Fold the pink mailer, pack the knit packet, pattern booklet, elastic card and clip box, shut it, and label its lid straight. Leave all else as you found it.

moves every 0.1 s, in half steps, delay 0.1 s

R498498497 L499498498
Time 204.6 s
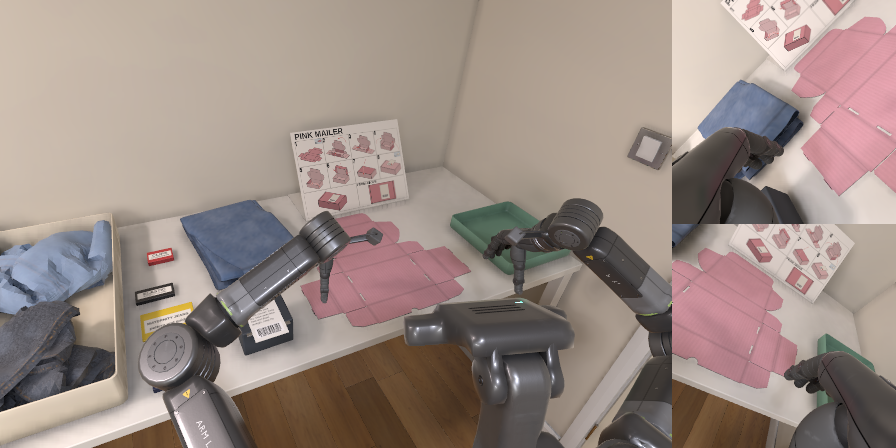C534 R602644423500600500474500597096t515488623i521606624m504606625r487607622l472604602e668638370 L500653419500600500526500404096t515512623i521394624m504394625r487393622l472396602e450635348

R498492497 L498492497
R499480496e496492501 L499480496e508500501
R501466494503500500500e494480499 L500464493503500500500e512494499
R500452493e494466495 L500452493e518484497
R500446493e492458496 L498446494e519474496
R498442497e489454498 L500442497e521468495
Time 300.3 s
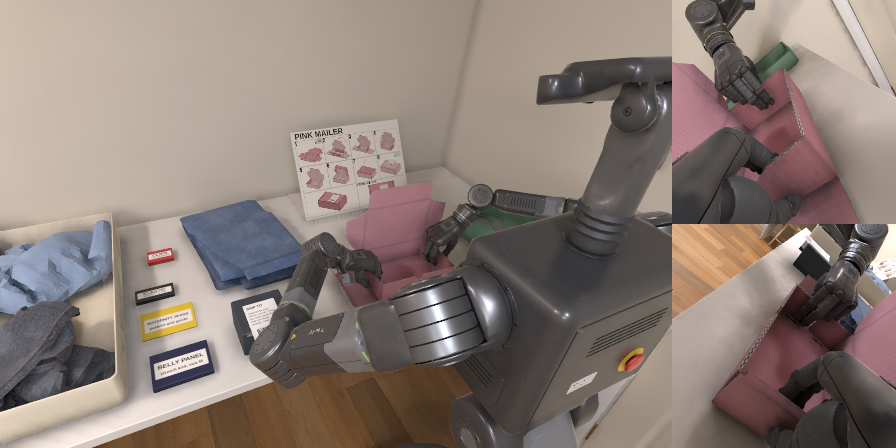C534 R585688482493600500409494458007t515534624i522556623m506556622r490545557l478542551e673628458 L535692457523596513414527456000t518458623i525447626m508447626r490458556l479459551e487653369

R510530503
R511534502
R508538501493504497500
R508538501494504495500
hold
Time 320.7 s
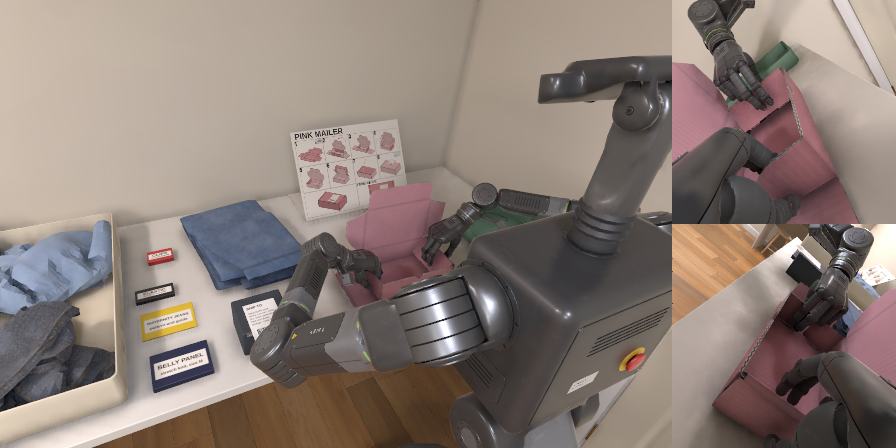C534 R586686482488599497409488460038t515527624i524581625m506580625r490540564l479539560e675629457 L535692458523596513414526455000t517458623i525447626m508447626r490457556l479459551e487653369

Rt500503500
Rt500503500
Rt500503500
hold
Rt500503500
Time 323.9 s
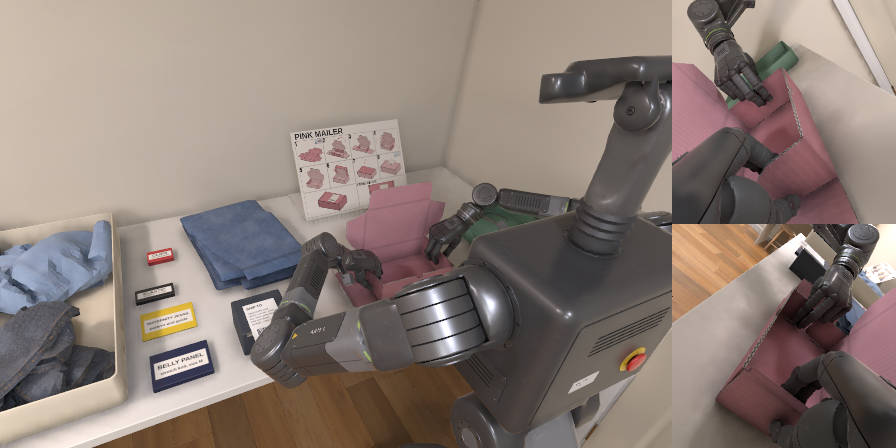C534 R586687483491600498409491459004t516542623i522561622m506561621r490544559l479541553e675628457 L535692458523596513414526456000t517458623i525447626m508446626r490457556l479459551e487653369

Rl500501498
Ri499493498m500494498
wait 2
R496518498
R499524498
R500530500t505535479i499491497m499491496
R501536502r500499499
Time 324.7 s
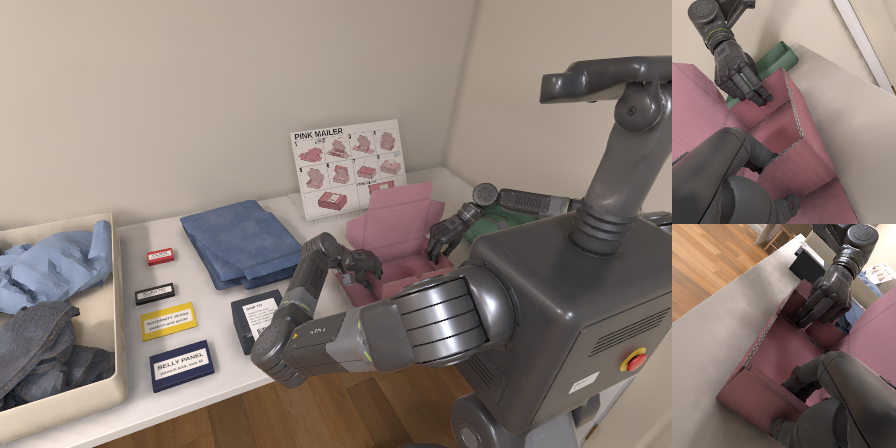C534 R587687483490599499409490459003t516544623i522562623m506562622r490545559l478542551e675628457 L535692458523596513414526455000t517458623i525447626m508446626r490457556l479459551e487653369

R501540502495502496500
R503542500
R503542500495504493500
hold
hold
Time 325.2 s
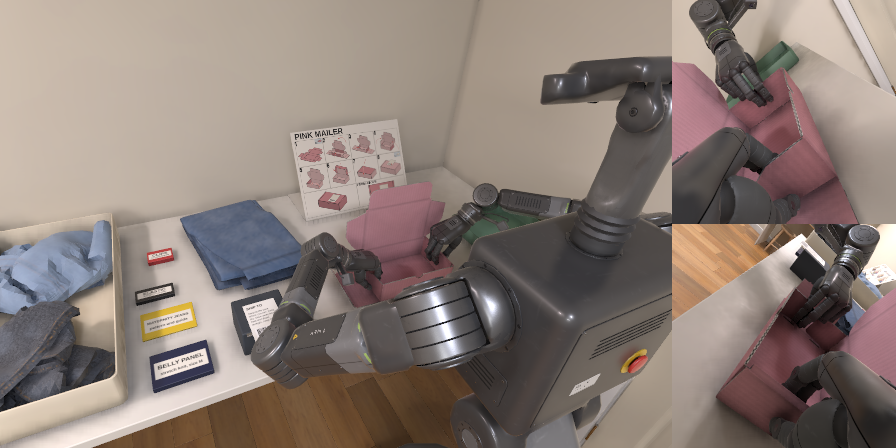C534 R587687483490599500409490459003t516544623i522562623m505562622r489546559l478542551e675628457 L535692457523596513415526455000t517458623i525447626m508447626r490457556l479459551e487653369

R503542500
R503542500492502496500
hold
hold
Rt503529483i499494498m500494497
R503544500495504493500t503525487i500496499m500496499
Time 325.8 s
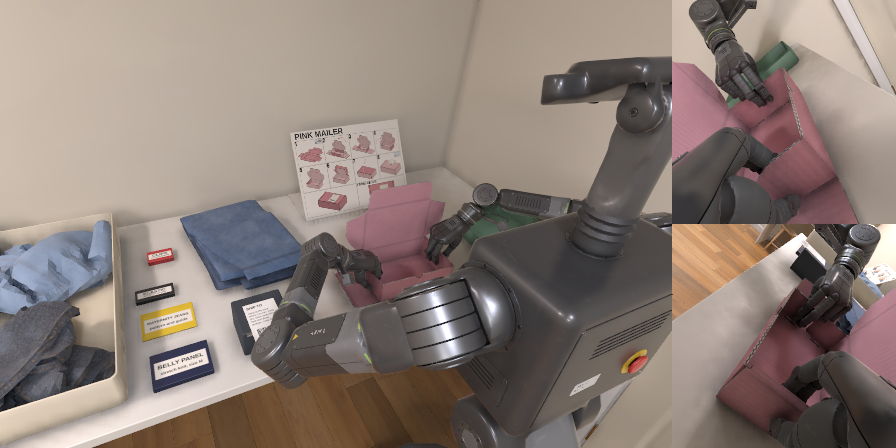C534 R587687483490599500409491459003t517544623i522562623m505562622r489546559l478542551e675628457 L535692457523596513415526455000t517458623i525447626m508447626r490457556l479459551e487653369

Rt502522489i500498499m500498499
R503544500494502492500t501520491i500499500m500498500
Rt501519492i500499500m500499500
Rt501517492i500499500m500499500
Rt501517493r500499499
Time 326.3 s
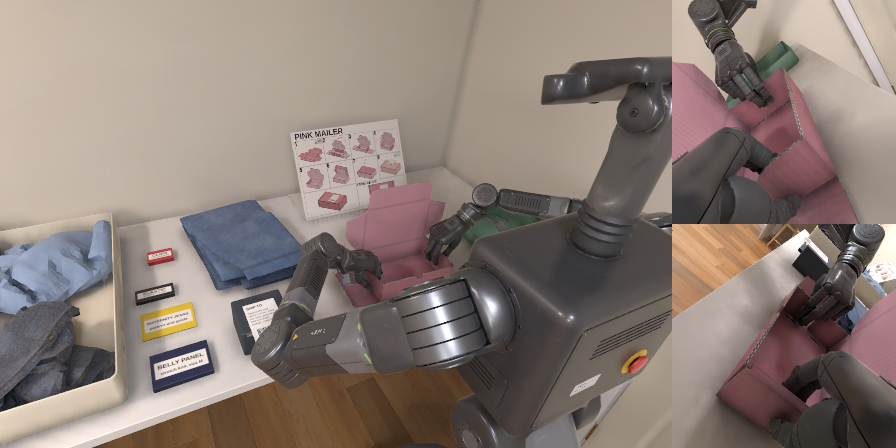C534 R587687483491600502409493458005t517543623i523563623m506563623r489545558l478542551e675628457 L535692457523596513415526455000t517458623i525447626m508447626r490457556l479459551e487653369

Rt501516493i499500500
Rm501500500
Rt500516493
hold
Ri501500500m499500500
hold
Rt500508497m500499500
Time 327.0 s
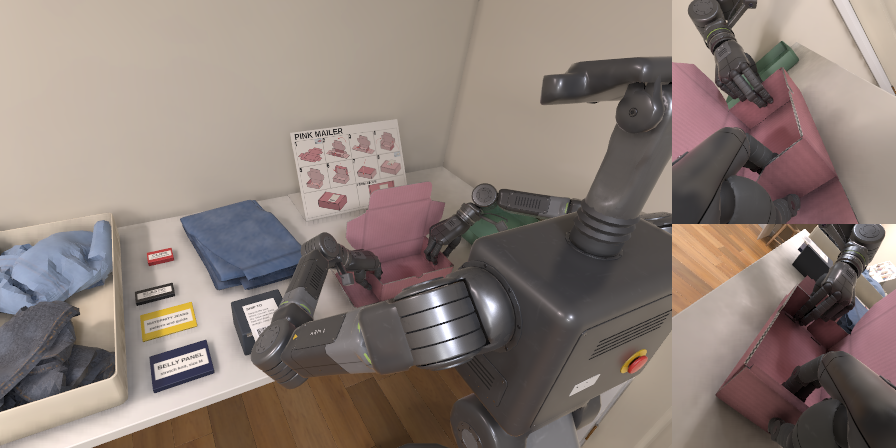C534 R586687484491600502409493458006t517543623i522564624m506564623r489545558l478542551e675628457 L535692457523596513415526455000t517458623i525447626m508447626r490457556l479459551e487653369

Rt500500501i499500500m501500500r500500501
R507542500t500499500i499501500m501501500r500500501
Rt500499499i499502500m500502500r500500501
Rt500500499i500503500m500503500
Rt500500499i500501500m500501500
Ri500499500m500499500
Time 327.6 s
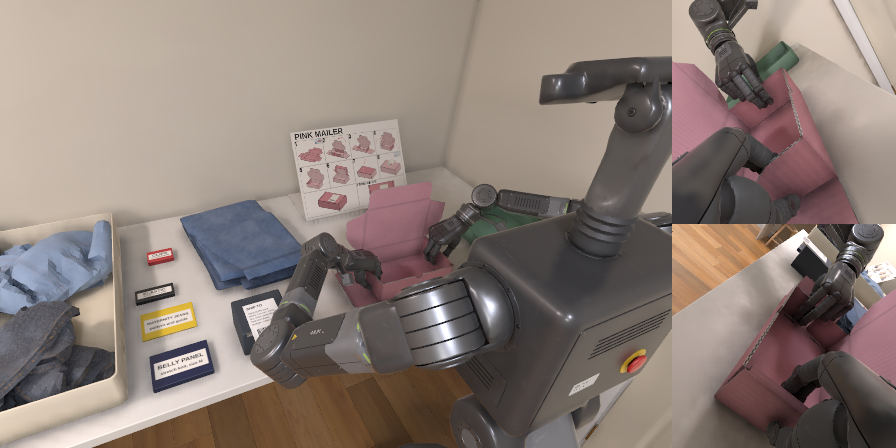C534 R586687483490600502409492459012t517538623i522566624m507565623r489545557l478542551e675628457 L534692457523596513415527455000t517458623i525447626m508447626r490457556l479459551e487653369

Ri500497500m500497500
Ri500496500m500496500r500501502
Rt500502500i500496500
R510540500i500497500
R510536500t500503499
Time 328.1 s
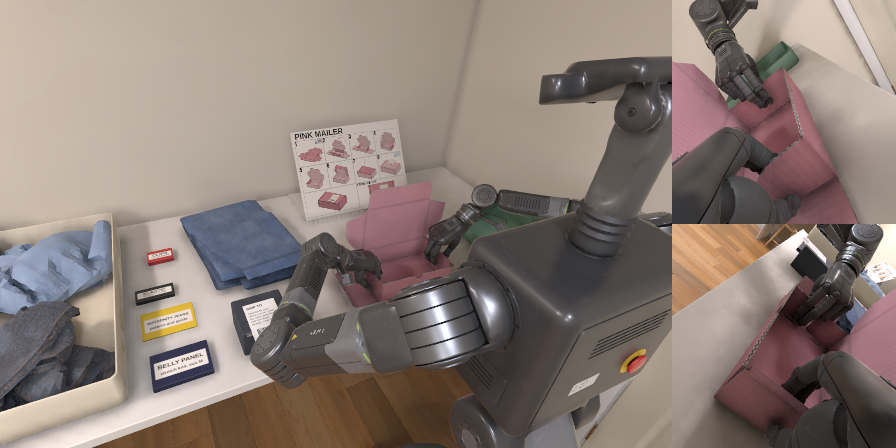C534 R586687483490600502409492459009t517538623i522562624m507562623r489545557l478542551e675628457 L534692457523596513415527455000t517458623i525447626m508447626r490457556l479459551e487653369

R507532500r500501503
R506528498
R504524499i500499499r499501503
R503522498i500498499
R503520498
Rt501502499
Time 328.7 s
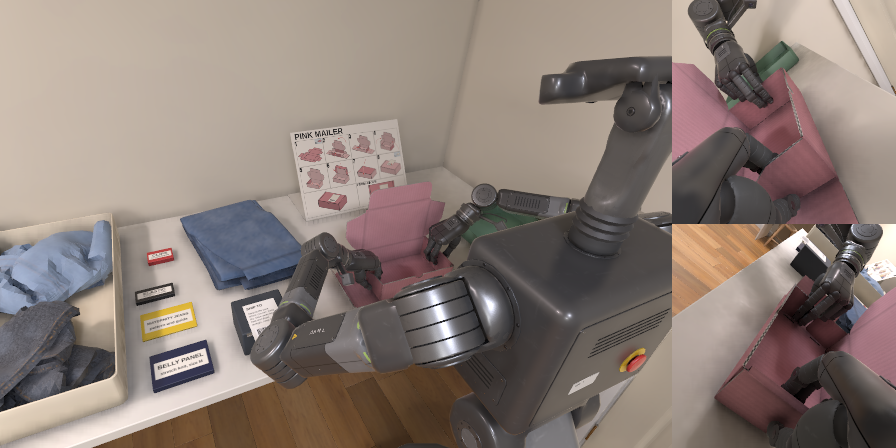C534 R586687483491600501409492459008t517539623i522562624m507562623r489545557l478542551e675628457 L535692458523596513415526455000t517458623i525447626m508447626r490457556l479459551e487653369

Rr500501503
Ri500497499m500499499
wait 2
R500516497t501500500i500499500m500501500r500501503
R500512497
R500508497
R502504499t500499500
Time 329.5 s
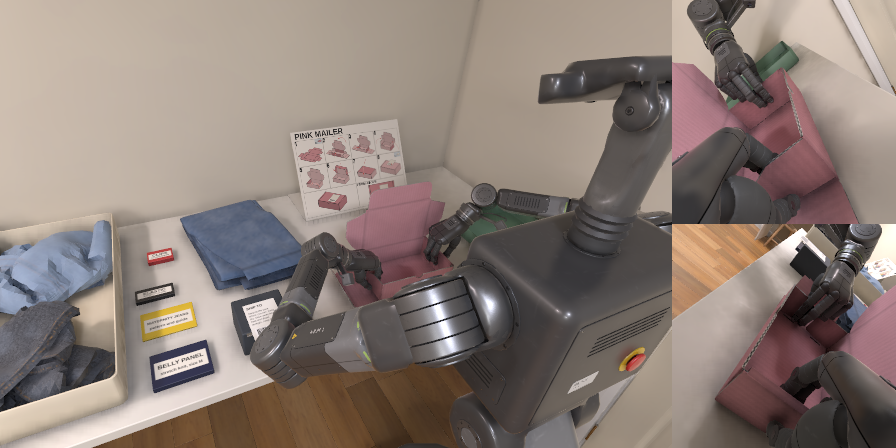C534 R586687483492600499409493460009t518539623i522562624m507563623r489546559l478542551e675628457 L535692458523596513414526455000t517458623i525447626m508446626r490457556l479459550e487653369

R500502500i499499499
R500498500
Rr501500500
Rr500500499
R498500501r500499498
hold
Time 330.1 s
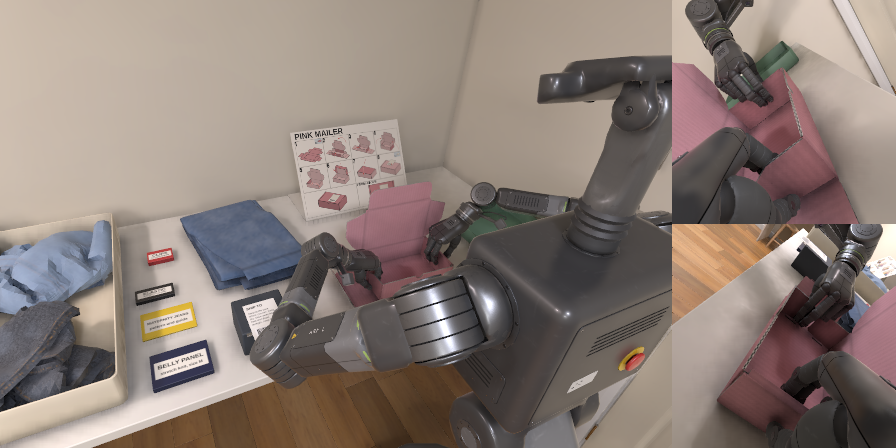C534 R586687483494600498409493460010t518538623i521562623m507563623r489546560l478542551e675628457 L535692458523596513414526455000t517458623i525447626m508446626r490457556l479459550e487653368

hold
hold
Ri501498500
Rt499498500i501500500m500501500
Rt498484501i502509501m500509501r500499501l500499501
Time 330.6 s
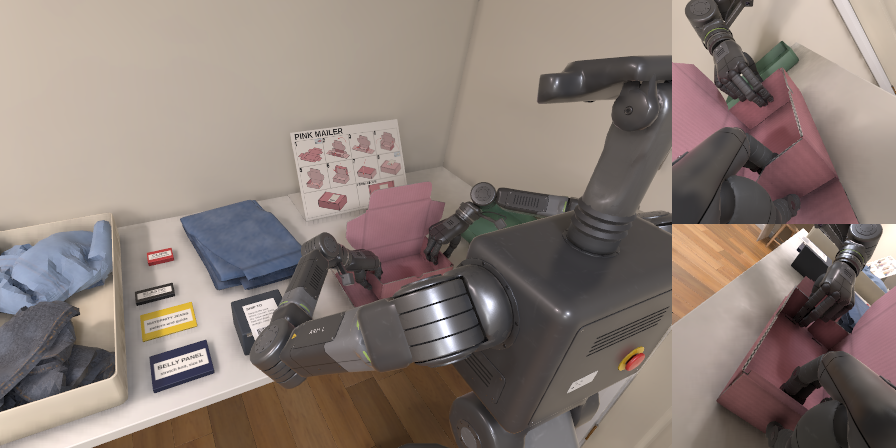C534 R586686483494600498409493460010t518538623i522563624m507564623r489546559l478542551e675627458 L535692458523596513414526455000t517458623i525447626m508446626r490457556l479459550e487653368

Rt498481502i502514502m500512502r500498503l500498505
Ri502514501r501495505l500499504
Ri501511501r501496505l500499503
Rt500497500i500503500m499502501r501498505l501498503
Rt500498500i499498500r500499504l501499503
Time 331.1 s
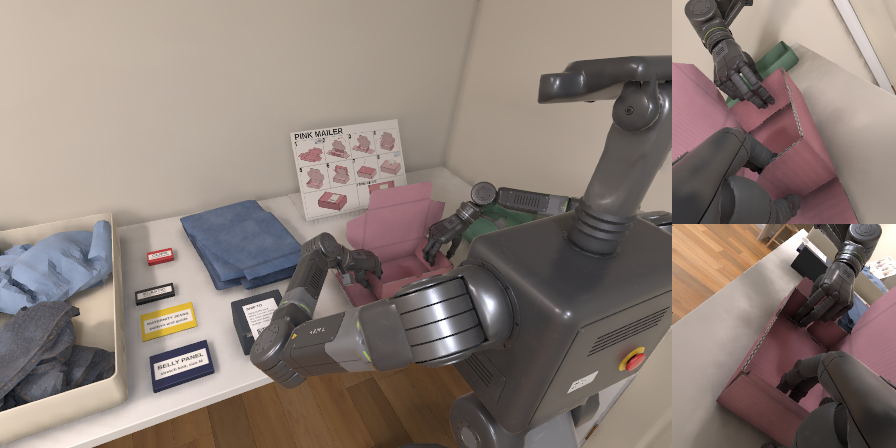C534 R587686483493600498409493460044t515519625i524580625m507576625r490541563l478540555e675627458 L535692458523596513414526455000t517458623i525447626m508446626r490457556l479459550e487653368

Rm499501501r500499504
Rr500499504
Rl500500502
Ri500499500m501499500
R497502500r499501503
R496498501
R496494501m500499499
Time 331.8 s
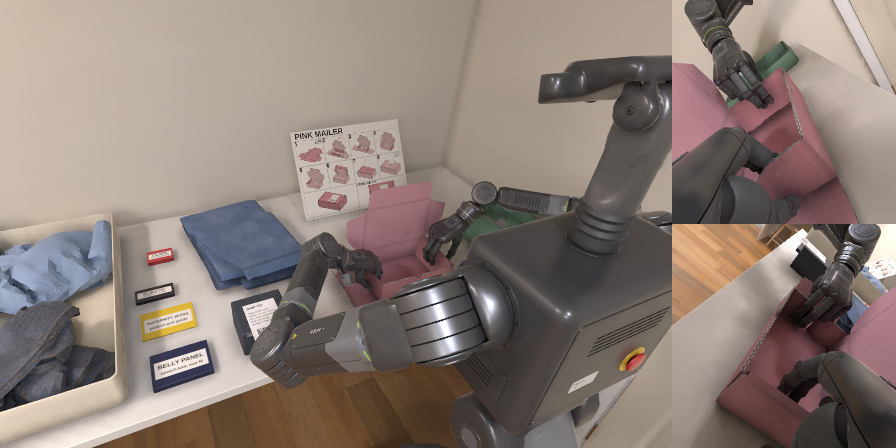C534 R587686483493600498409493460044t515517625i524577625m507577626r490539567l479539560e675627457 L535692458523596513414526455000t517458623i525447626m508446626r490457556l479459550e487653368

R496490501r500501501
Rr500500499
Rr500500498
hold
Rr500500498
Rt500502500m500499500
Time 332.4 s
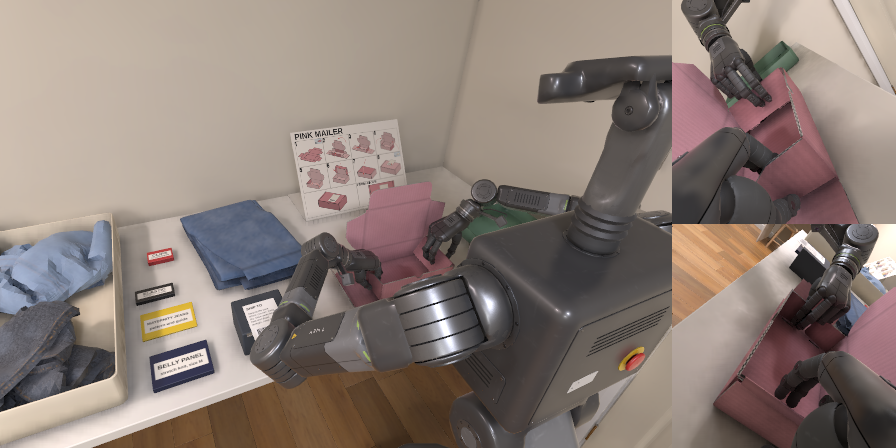C534 R586684483494600498409493460044t515517625i524577625m506577625r490540567l478539560e675627458 L535692458523596513414526455000t517458623i525447626m508446626r490457556l479459550e487653368

R498504501498500501500t500506500i500501500m500495500
R498510501498500504500i500501500
R498514501t500505500i501500500m500501500
R498516501t500501499i500499500m500499500
R497512502t500506498i500496499m500497499r500500499l500501499
Ri499496500r500501499l500501498
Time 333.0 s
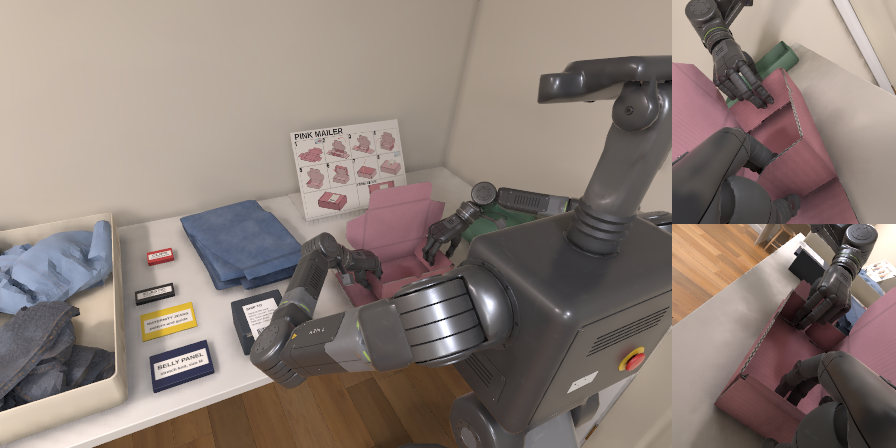C534 R586686482491600497409491460038t516524625i524577625m507576625r490540565l478539560e675628457 L535692458523596513414526455000t517458623i525447626m508446626r490457556l479459550e487653368

Rt500505499m500496499r500501499
hold
Rt500502500i500498500m500497500l501500499
Rt500502500m500497500
Ri500498500m500497500
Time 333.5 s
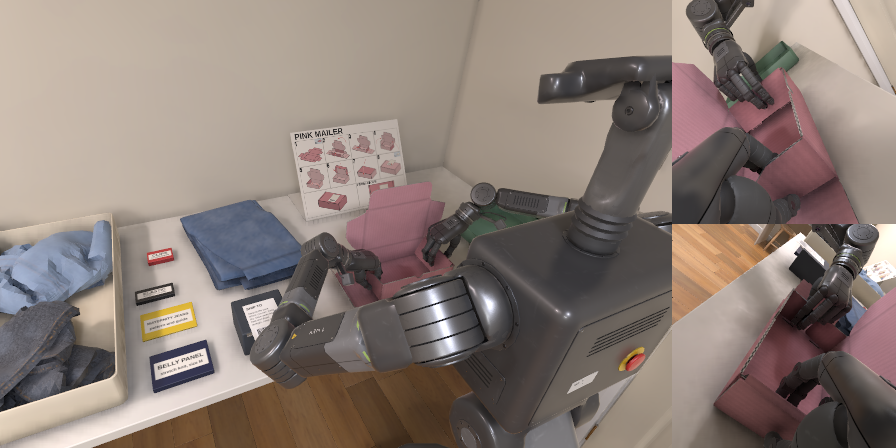C534 R585686482491600498409491459029t516529623i523574625m507572625r490541563l478540558e674628457 L535692458523596513414526455000t517458623i525447626m508447626r490457556l479459550e487653368

Rt500502500i500498500m500496500
Ri500497499
Rt500502500m499496499
Rm499496499r500499500
Ri500498500r500499500l500500499
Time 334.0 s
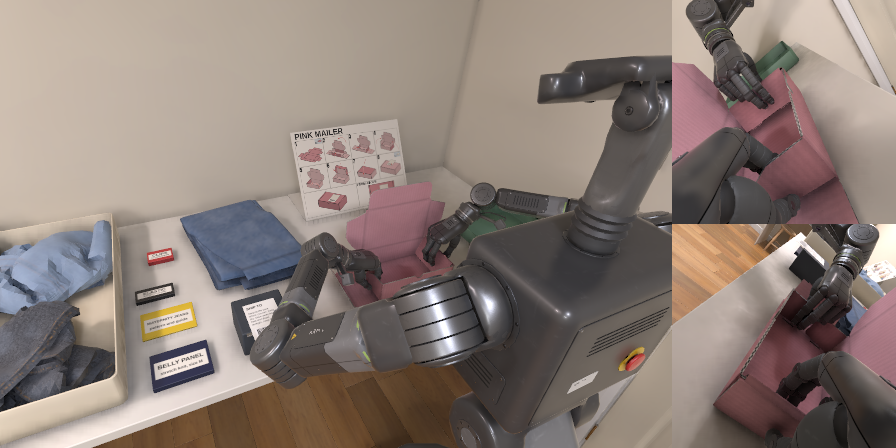C534 R585686482491600498409491459024t516532623i523571625m507570625r490541563l479540557e674628457 L535692458523596513414526455000t517458623i525447626m508447626r490457556l479459550e487653368

R502508503497502500500t500501500r501500500
R502512503497502502500
R504514502t500502500i500498500m500496499r500500501
Rt500503499i500498500
R505512504t500505499i500497500m500496499r499500501
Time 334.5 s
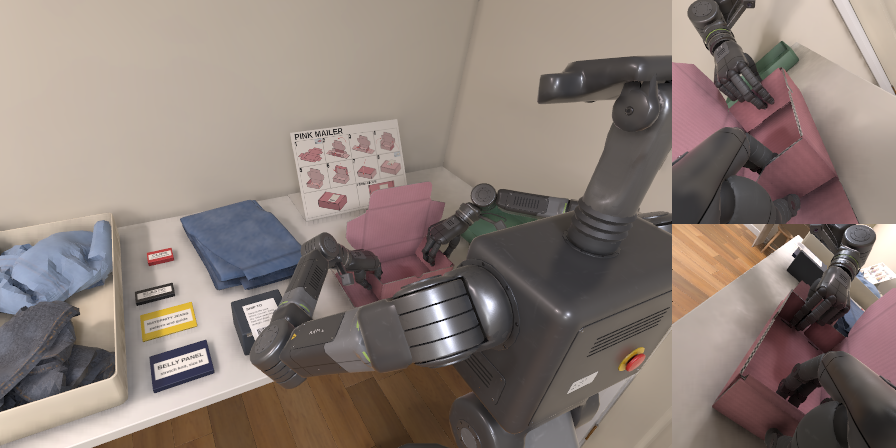C534 R585686482490599497409489460021t516532623i524569625m506569625r490541562l479540556e675629457 L535692458523596513415526455000t517458623i525447626m508447626r490457556l479459550e487653368

Rt500506498m500495499
Rt500507498i499496499m500495499
Rt500508498m500494499r500499500
Rt501509497i499496499l500500499
Rt501511497i500496499m500494498
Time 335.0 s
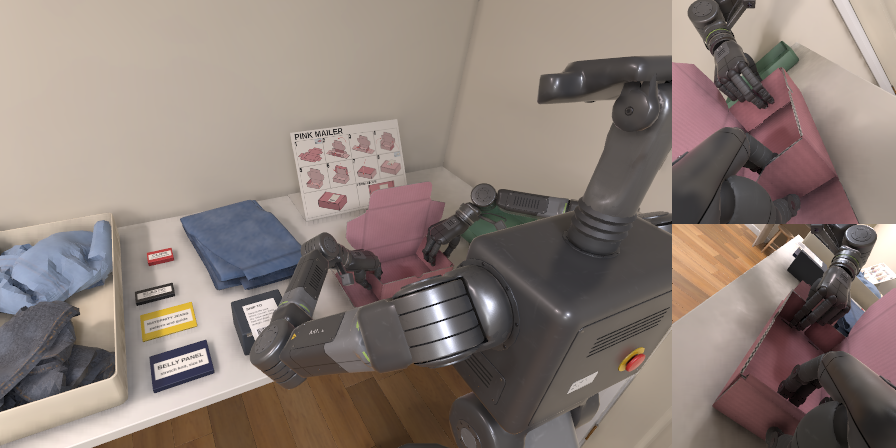C534 R585687482490599497409490460018t516534623i523567624m506566625r490542561l478540556e675629457 L535692458523596513415526455000t517458623i525447626m508447626r490457556l479459550e487653369

Rt501512497m500494498
Rt501513496i500496499m500494498r500499499
Rt501515495i500495499m499493498
Rt501516494i500495499l501500499
Rt501517494i499495499m499493497
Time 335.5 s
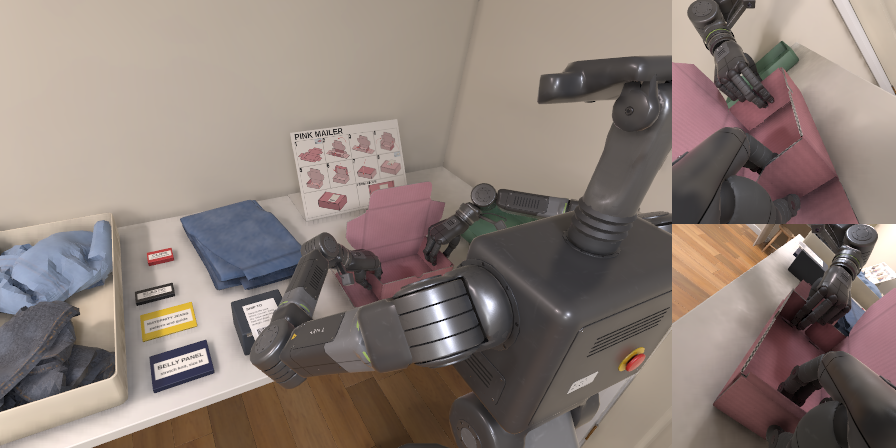C534 R585687482490599498409490459012t516536623i523563624m506563624r490542561l478540555e675629457 L535692458523596513415526455000t517458623i525447626m508447626r490457556l479459550e487653369

Rt501518493r500499499l501501499
Rt502519493i499496499m500494498
Rt502520492i500495499m500494498
Rt502521491m500494498
Rt502523491i500495499m500493498l500500499
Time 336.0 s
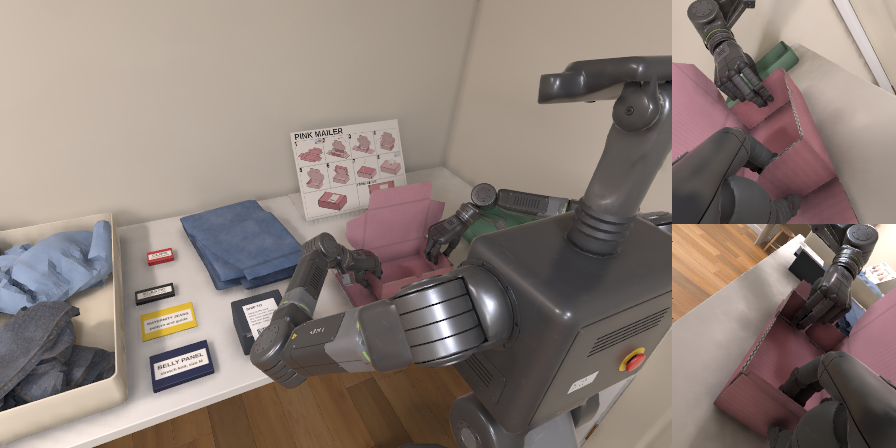C534 R586687482490599498409490459007t516537623i523560623m506559623r490543560l479541554e675629457 L535692458523596513414526455000t517458623i525447626m508447626r490457556l479459550e487653369

Rt502524490i499495499m500493498r500499499
Rt502525489i499494498m500493497
Rt502526488m500492496
Rt502526487i499494498
Rt502527487i499493498m499491496r500499499
R500510500498502497500t503528486l500500499
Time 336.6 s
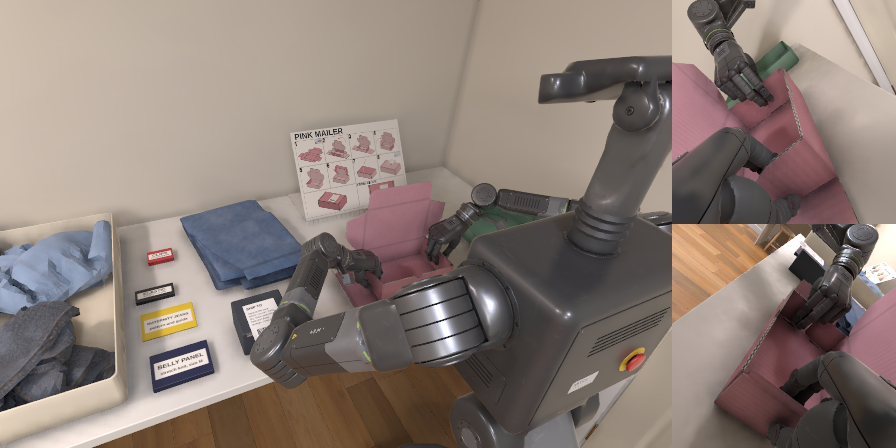C534 R586687483490600498409490459004t516539623i523558624m506558624r489543560l478541554e675629457 L535692458523596513414526455000t517458623i525447626m508446626r490457556l479459550e487653369

Rt503529485i499492497
Rt503530485m500490495
Rt503530484m500489495r500499499l501501499
Rt503531483i499491496m500489494
Rt503532482i499490496m499488494r500500498
Rt504533482
Rt504534481l500500499
Rt504534480i498489495m499487493
R500514500498502497500t504535479m499486493 L499524496
R500518500500502493500 L499522496
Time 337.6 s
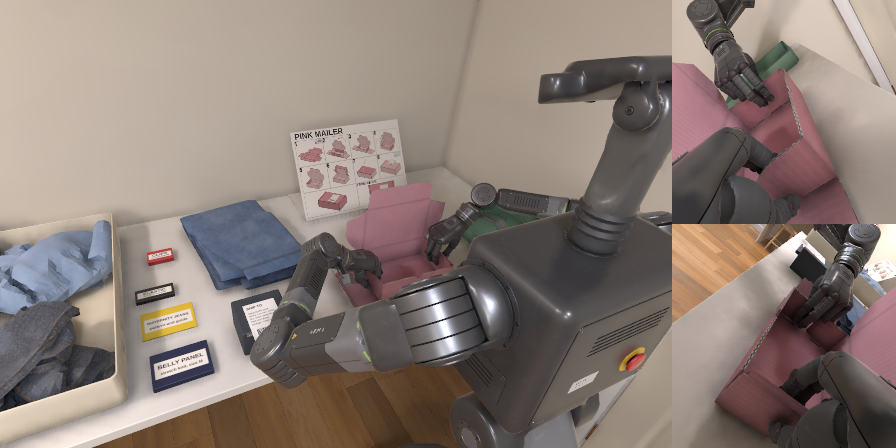C534 R586687483492600498409492459003t516540623i523558624m506558624r489544558l478541551e675628457 L535692458523596513414526455000t517458623i525447626m508446626r490457556l479459550e487653368

R501524502502502489500
R501528502502502486500 L499520496
R501532502503502483500t505534480i498486494m500484491r500499499 L499518496
R501536502503502483500 L500516497
R503536500503500483500e484496509
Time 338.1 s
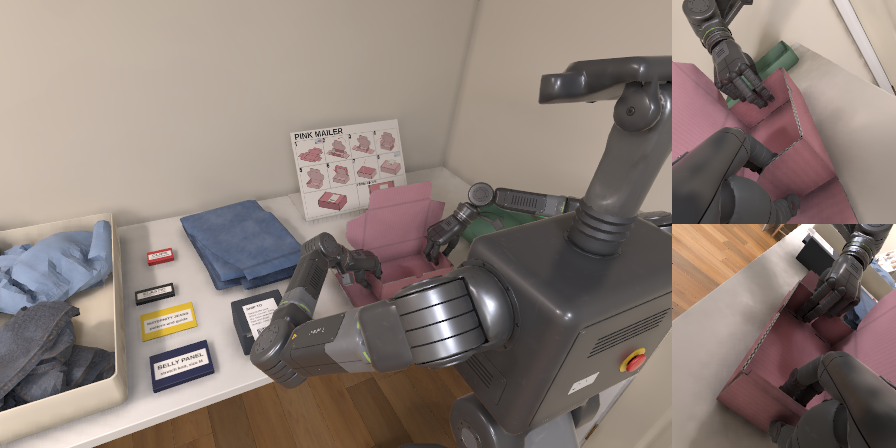C534 R586687483499600502409500460003t516541622i523558623m503558624r489544556l478541551e673627458 L534692457523597513415526455000t517458623i525447626m508447626r490457556l479459551e487653369

R503536500504500482500m505485492
R504536502501502484500
hold
hold
hold
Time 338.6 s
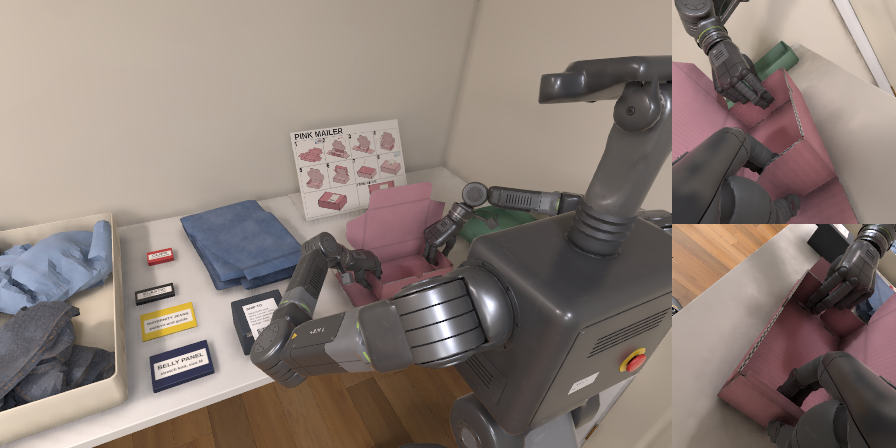C534 R586687483508600506409509460003t518540622i523558623m509558623r489544555l478541551e670625460 L534692457523597512415526455000t517458623i525447626m508447626r490457556l479459551e487653369

R507526500493500507500
R507518500488500518500
R507512500484500526500
R507510500482502530500
R507510500482502533500
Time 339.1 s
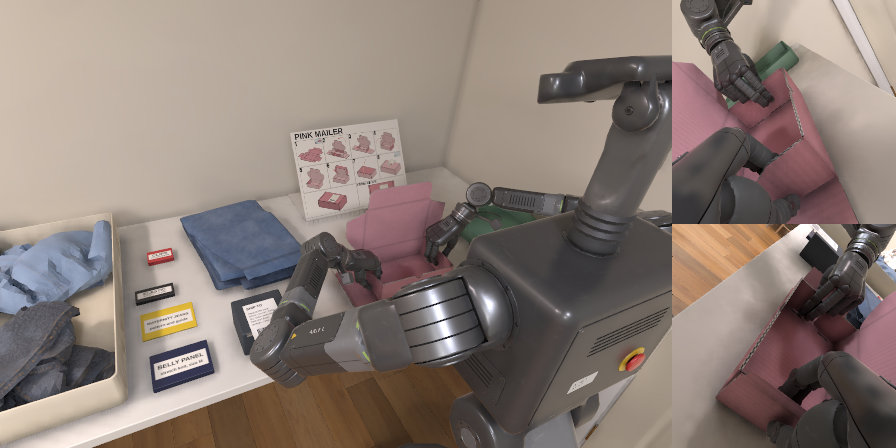C534 R585687483498600502409499459003t518539623i523557623m509557623r489545557l478541551e673627459 L535692457523597512415526455000t517458623i525447626m508447626r490457556l479459551e487653369

R506514501482504533500
R502520499486504522500
R499528498
R498536497492502503500r500499499
R495544496
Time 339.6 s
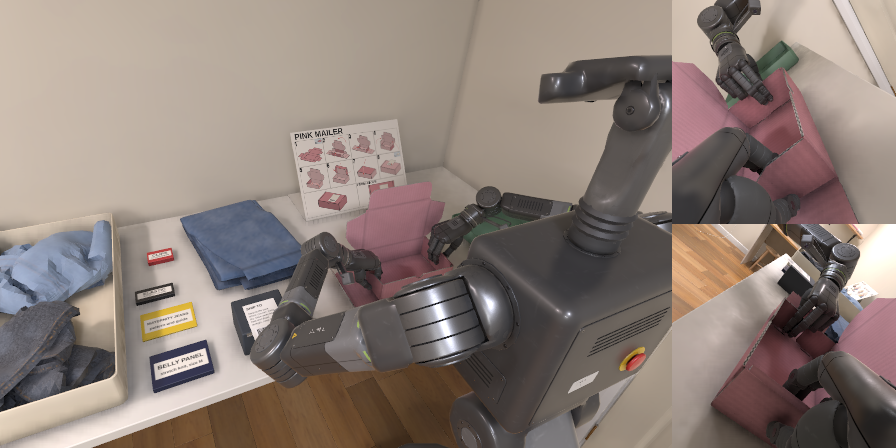C534 R586687483478597494411478459003t517538623i523557623m509557623r489545558l478541551e676631455 L535692457523597512415526455000t517458623i525447626m508447626r490457556l479459551e487653369

hold
R497544495
hold
hold
hold
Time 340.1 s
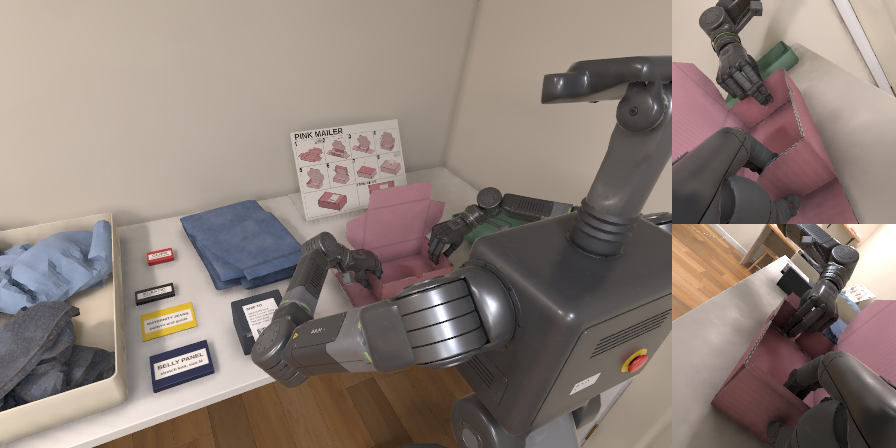C534 R586687483476597495412476459003t518539623i523557623m509557623r489546559l478541551e676632455 L535691457523597512415526455000t517458623i525447626m508447626r490457556l479459551e487653369

hold
Rt502532483i498489495m496488493
Rt502529485i498491496m496490494
Rt501527487i498492497m496490495
Rt501526488i498493497m498491495
